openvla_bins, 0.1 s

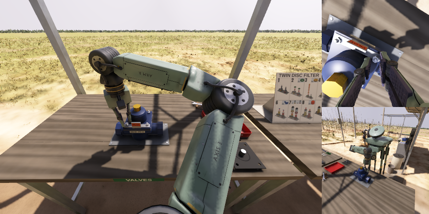R -155 55 471, 3 80 60, -89 30 -34, 18. Base. Camera 465, 0 -82 -58

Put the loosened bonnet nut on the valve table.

128 130 130 129 134 132 39 128 128 128
